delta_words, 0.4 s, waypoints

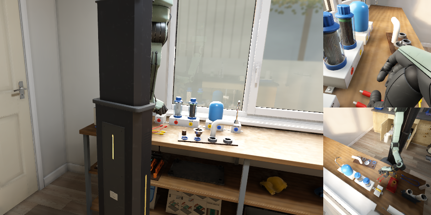R 7 424 1589, 21 87 45, 90 0 -43, 11, tips 22 35 129, 23 78 130, 8 52 90, -13 49 80. Base. Camera 542, 1 23 97, 100 -4 0

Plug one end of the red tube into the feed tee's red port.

R left 1 down 70 away 5 cw 2 open 1t500501500i500500500m500500500r500500500 B500500500
